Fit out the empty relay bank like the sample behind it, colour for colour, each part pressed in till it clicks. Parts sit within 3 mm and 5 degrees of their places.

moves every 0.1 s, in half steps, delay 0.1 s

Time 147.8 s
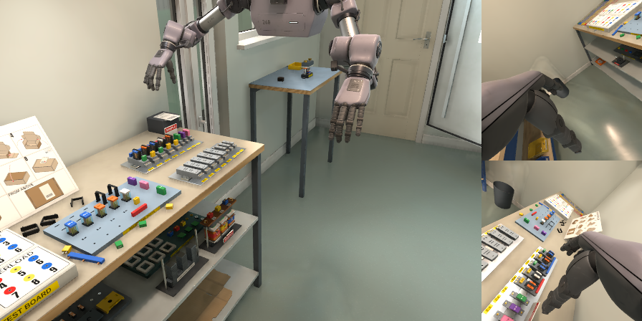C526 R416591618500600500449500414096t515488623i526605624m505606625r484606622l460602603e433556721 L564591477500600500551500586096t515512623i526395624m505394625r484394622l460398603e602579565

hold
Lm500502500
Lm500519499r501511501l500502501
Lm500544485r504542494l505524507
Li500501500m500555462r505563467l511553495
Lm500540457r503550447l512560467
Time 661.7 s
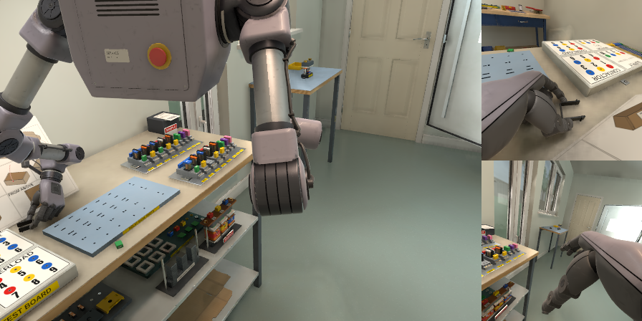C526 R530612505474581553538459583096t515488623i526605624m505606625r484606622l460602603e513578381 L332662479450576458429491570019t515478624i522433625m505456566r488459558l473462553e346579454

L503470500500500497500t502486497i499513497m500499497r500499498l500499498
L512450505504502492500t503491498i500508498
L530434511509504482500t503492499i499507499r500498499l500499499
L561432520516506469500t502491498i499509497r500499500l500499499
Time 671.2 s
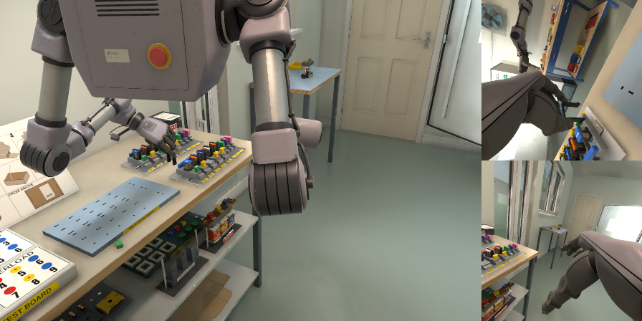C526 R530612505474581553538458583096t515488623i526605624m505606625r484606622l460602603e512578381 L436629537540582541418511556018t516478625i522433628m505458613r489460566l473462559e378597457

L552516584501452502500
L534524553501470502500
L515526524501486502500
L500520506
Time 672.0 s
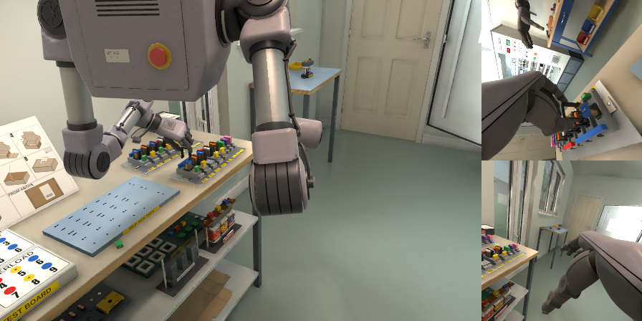C526 R530612505474581553538459583096t515488623i526605624m505606625r484606622l460602603e513578381 L443634550528582550407510536018t516478625i522433628m505458613r489460566l473462559e396600458

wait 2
L502504499497502500500
L503506497494504500500
L503504497
L502502499497502500500
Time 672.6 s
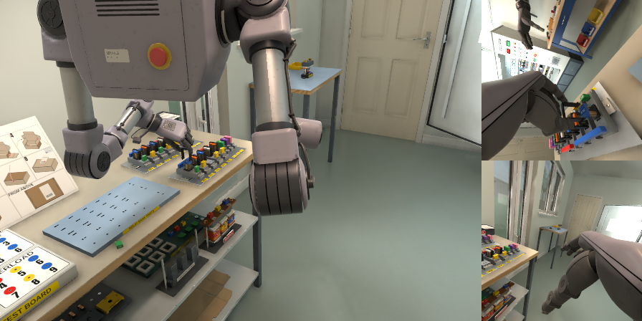C526 R530612505474581553538458583096t515488623i526605624m505606625r484606622l460602603e513578381 L444635549529583547408511537018t516478625i522433628m505458613r489460566l473462559e396600460

L502506499
L500508500
L500516500
L499522498
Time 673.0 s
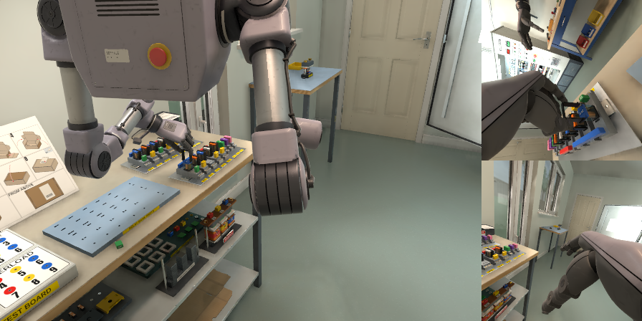C526 R530612505474581553538459583096t515488623i526605624m505606625r484606622l460602603e513578381 L444637549530583547408512537018t516478625i522433628m505458613r489460566l473462559e396600460

L500526500
L500528500
L500526500
L500520500
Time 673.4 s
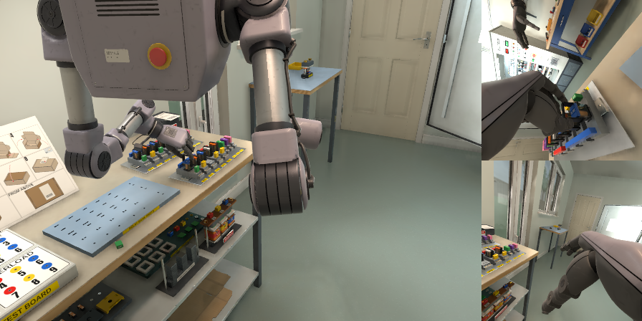C526 R530612505474581553538459583096t515488623i526605624m505606625r484606622l460602603e513578381 L444642549530583547408512537018t516478625i522433628m505458613r489460566l473462559e396600460

L500514500
L500510500
L500508500
L500506500
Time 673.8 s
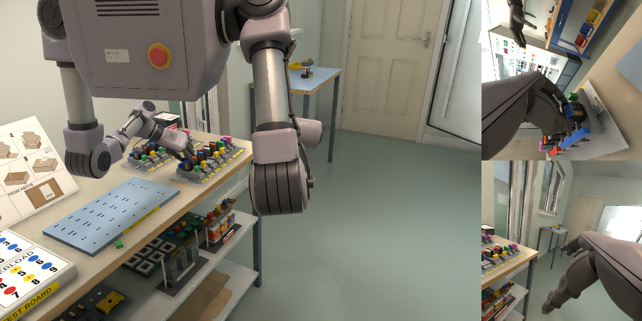C526 R530612505474581553538459583096t515488623i526605624m505606625r484606622l460602603e513578381 L444645549530583547408512537018t516478625i522433628m505458613r489460566l473462559e396600460

L500504500
hold
L500502500
hold
hold
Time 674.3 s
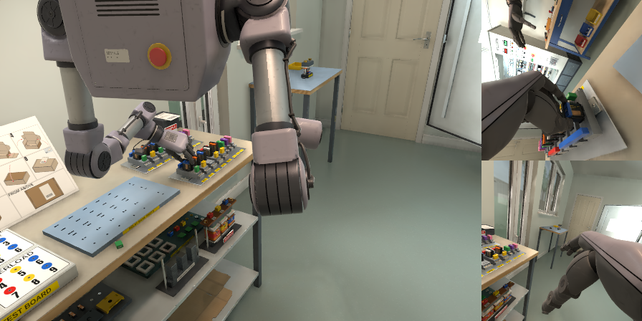C526 R530612505474581553538459583096t515488623i526605624m505606625r484606622l460602603e513578381 L444645549530583547408512537018t516478625i522433628m505458613r489460566l473462559e396600460

hold
L499506498
L500512497
L499514496
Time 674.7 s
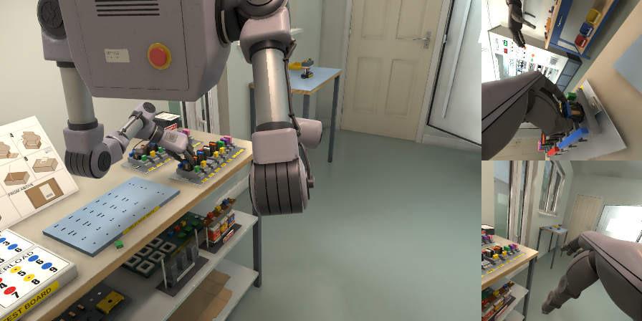C526 R530612505474581553538458583096t515488623i526605624m505606625r484606622l460602603e513578381 L444646549530583547408512537018t515478625i522432628m505458613r489460566l473462559e396600460

L499516496
L499518496t502500499m500499501
L499518496m500498504
L498520494t501500500m500495506
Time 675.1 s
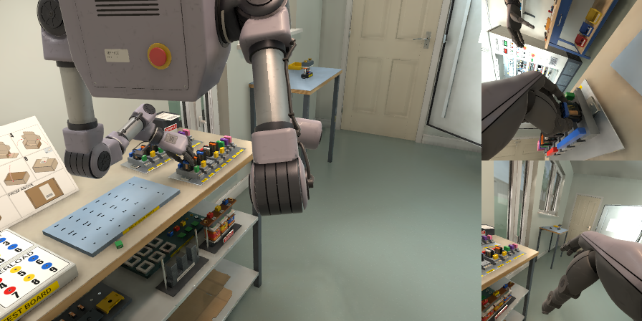C526 R530612505474581553538458583096t515488623i526605624m505606625r484606622l460602603e513578381 L444647549530583547408512537018t515480624i522434628m505461610r489460566l473462559e396600459

L496522493t501497500m500492508
L494526492t501494501m500490509
L494528492t502491501m500488509
hold
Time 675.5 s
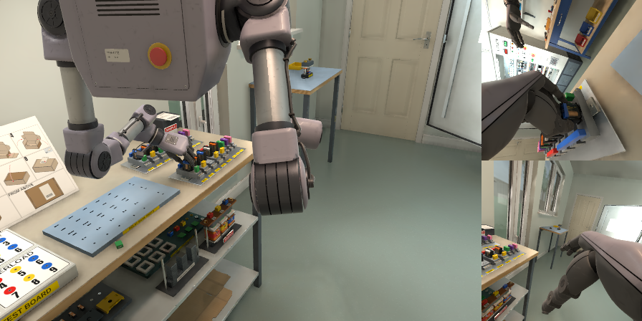C526 R530612505474581553538458583096t515488623i526605624m505606625r484606622l460602603e513578381 L444647549530582548408512538019t515481626i522435627m505461609r489460566l473462559e396600459

L494528492
Lt501496498m500497505
Lt501496496
L494526492t501497498i499508498m500499502
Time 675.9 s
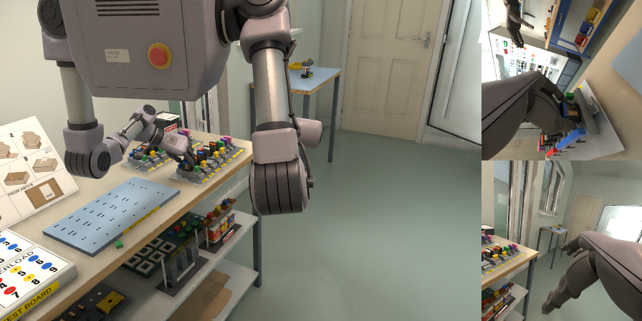C526 R530612505474581553538458583096t515488623i526605624m505606625r484606622l460602603e513578381 L444648549530582548408512538019t515482625i522435627m505461607r489460566l473462559e396600459

L493516495t501498501i500502500m500498502
L493504498t500498502i500498500m500499502
L494498500t500499501
L496494501t500500501i500499500m500500501
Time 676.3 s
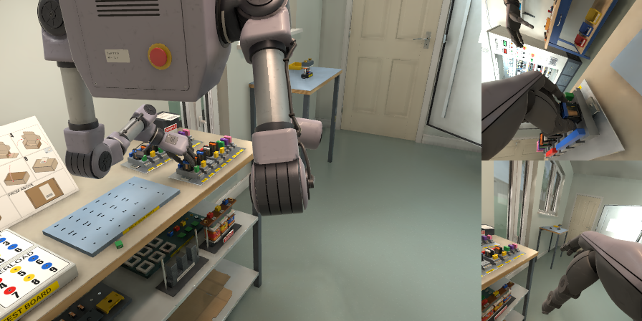C526 R530612505474581553538458583096t515488623i526605624m505606625r484606622l460602603e513578381 L444647549530583547408512538021t515482626i522433628m505460608r489460566l473462559e397600459

Lt500501500
L500494503t500500499i500498499m500502489
L501484502i500498498m500501477
L498472501503498500500t500501499i500495497m500500478
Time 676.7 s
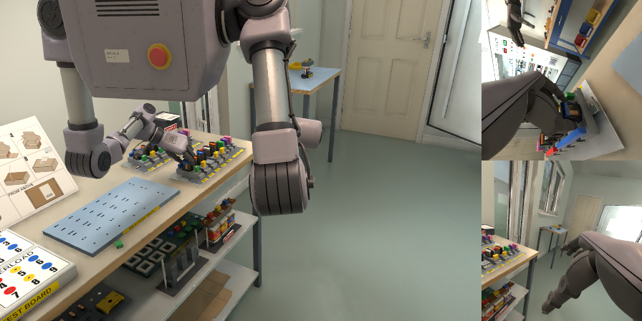C526 R530612505474581553538459583096t515488623i526605624m505606625r484606622l460602603e513578381 L444645549530583547408512537021t515481625i523430627m505462596r489460566l473462559e396600460

L488464505506488498500t500504499i501494498m500498484
L478460508512476495500t500503500i501495500m500497490
L463468515518462493500t500501500m500498495
L456482519524452491500t500499500m500498496
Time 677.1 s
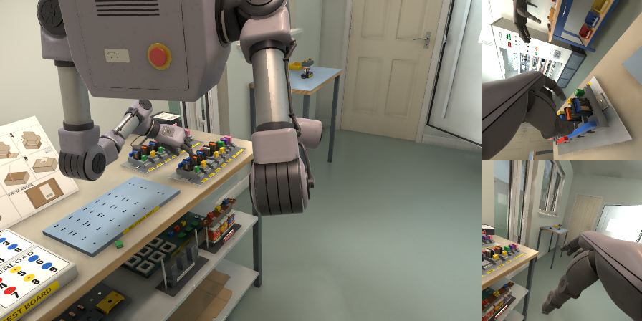C526 R530612505473581553538459583096t515488623i526605624m505606625r484606622l460602603e513578381 L439638552523579557403512523028t515484625i523424626m505458578r489460566l473462559e393599453

L451494520528446490500i500501500m500498497
L453502521528446490500t500499500
L459510519525452492500m500499498
L467516517519462495500
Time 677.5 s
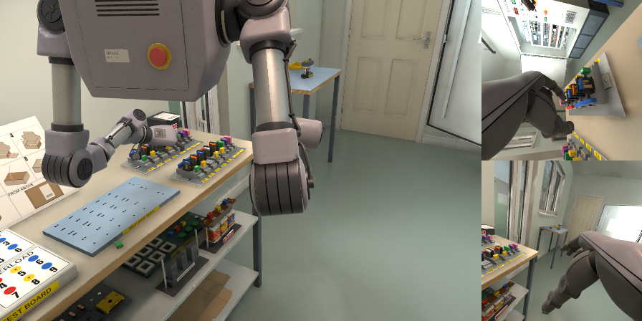C526 R530612505473581553538459583096t515488623i526605624m505606625r484606622l460602603e513578381 L429637557504565576402518490028t515483624i523424626m505456575r489460566l473462559e392596441

L481514508512478498500
hold
hold
hold
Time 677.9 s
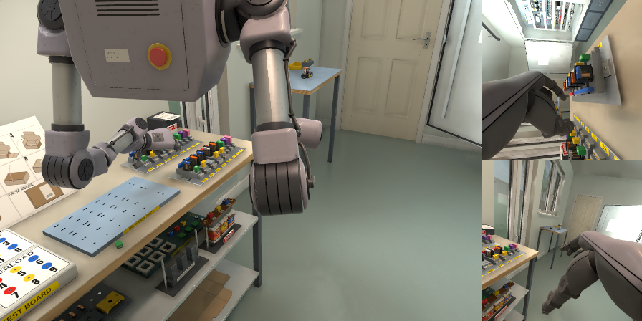C526 R530612505474581553538459583096t515488623i526605624m505606625r484606622l460602603e513578381 L426638558497561579404519481028t515483625i523424626m505456574r489460566l473462559e394596439

B497499502
B491496508
B481491518
B471487527
B462482535
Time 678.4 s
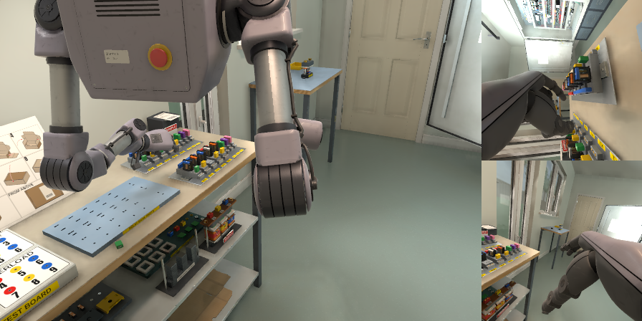C526 R529612502472581552535458584096t515488623i526605624m505606625r484606622l460602603e517578377 L423638552495561579404519478028t515483625i523424626m505456574r489460566l473462559e395596429

B454478543
B448474549
B443472553
B440470557
